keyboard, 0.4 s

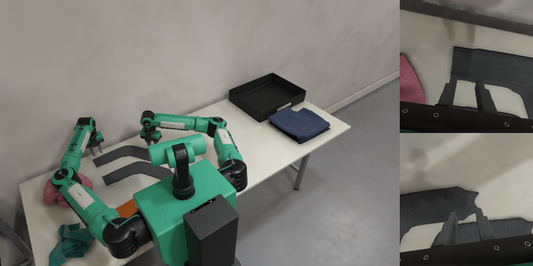R -306 1111 1177, 0 100 0, 94 0 -34, 32. L -623 1107 1142, 0 100 0, 83 0 56, 32. Base. Camera 2039, -2 65 76, 100 3 0

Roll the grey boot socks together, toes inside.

R> a1 f5 L> a1 f5
